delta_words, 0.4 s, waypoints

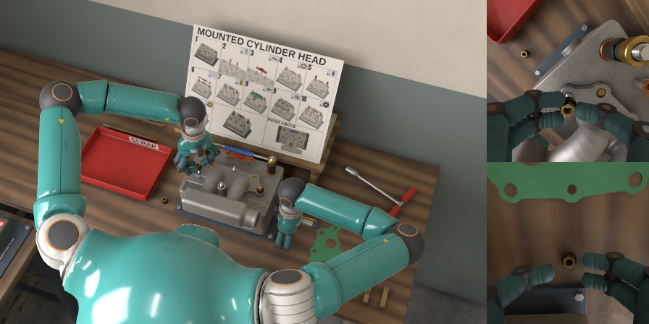R 96 1512 814, 0 100 1, -35 1 -94, 27, tips 0 -22 129, 12 22 131, -12 21 130. L -148 1366 951, -1 100 0, 91 0 41, 9, tips 0 15 130, 12 -11 131, -12 -11 131. Base. Camera 1531, -2 82 58, 100 2 0

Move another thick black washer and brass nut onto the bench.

R left 11 up 64 away 10 ccw 6 open 1t500500500i500500500m500500500 L left 47 up 41 near 36 cw 18 close 9t500492496i500506497m500505497 B500500500
